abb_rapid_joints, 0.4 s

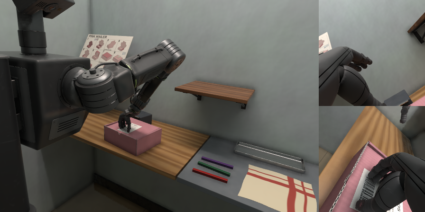R joints 111 16 -145 101 -15 5 118, 483 -15 98, 1 1 -100, 31 95 1, 44, tips 14 11 105, 18 68 106, 4 67 105, -10 69 102, -23 69 92. L joints 14 44 -31 125 -7 -28 59, 531 122 218, 68 -40 -61, -60 16 -78, 81, tips 12 10 103, 18 -88 105, 3 -89 106, -11 -90 102, -24 -88 86. Torso joints 742. Base. Camera -332 -563 528, 87 39 -29, 42 -90 7
T_ROB_R: MoveAbsJ [111.4,16.2,-145.5,101.2,-14.7,4.5,118.2], vmax, fine, tool0;
T_ROB_R: g_MoveTo 44.2;
T_ROB_R: Set_thumb [13.6,10.7,104.8];
T_ROB_R: Set_index [17.8,67.8,105.6];
T_ROB_R: Set_middle [3.8,67.3,105.4];
T_ROB_R: Set_ring [-10.2,68.5,102.3];
T_ROB_R: Set_little [-23.3,69.5,91.9];
T_ROB_L: MoveAbsJ [13.6,44.4,-31.1,125.4,-7.5,-28.1,59.3], vmax, fine, tool0;
T_ROB_L: g_MoveTo 80.6;
T_ROB_L: Set_thumb [12.5,10.2,102.9];
T_ROB_L: Set_index [17.9,-87.6,104.8];
T_ROB_L: Set_middle [2.9,-89.0,105.5];
T_ROB_L: Set_ring [-10.8,-90.0,102.3];
T_ROB_L: Set_little [-23.9,-87.7,85.9];
Set_torso [742.0];
Set_base [0.0,0.0,0.0];

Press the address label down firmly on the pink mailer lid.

T_ROB_R: MoveAbsJ [110.7,16.5,-145.1,99.5,-14.8,5.9,117.7], vmax, fine, tool0;
T_ROB_R: Set_thumb [12.5,10.9,105.0];
T_ROB_R: Set_index [17.8,67.7,105.7];
T_ROB_R: Set_middle [3.6,68.6,105.5];
T_ROB_R: Set_ring [-10.3,68.3,102.3];
T_ROB_L: MoveAbsJ [13.7,44.4,-31.2,125.3,-7.4,-28.1,59.3], vmax, fine, tool0;
T_ROB_L: Set_thumb [13.3,10.7,102.8];
T_ROB_L: Set_index [17.2,-88.5,104.9];
T_ROB_L: Set_middle [2.9,-89.2,105.5];
T_ROB_L: Set_ring [-10.7,-89.5,101.9];
T_ROB_L: Set_little [-24.0,-87.8,86.0];
Set_base [0.1,0.1,0.0];
